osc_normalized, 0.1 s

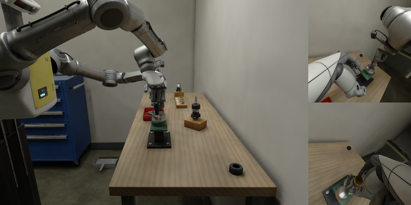R 603 -76 163, 0 0 -100, 30 -95 0, 22, tips 14 24 134, 16 78 136, 7 47 80, -11 44 71. L 591 108 190, -46 -67 -57, -82 57 0, 47, tips 13 -19 134, 26 -82 135, 6 -83 135, -11 -43 71. Camera 523 -889 413, 7 96 -28, 100 -9 -3

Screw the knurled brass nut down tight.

[0.004, 0.000, 0.003, -0.002, -0.003, 0.333, 0.57, 0.000, 0.000, 0.000, 0.000, 0.000, 0.000, 0.000, 0.000, 0.000, 0.000, 0.000, 0.000, 0.000, 0.000, 0.000, 0.000, 0.000, 0.000, 0.10, 0.000, 0.000, 0.000, 0.000, 0.000, 0.000, 0.000, 0.000, 0.000, 0.000, 0.000, 0.000]
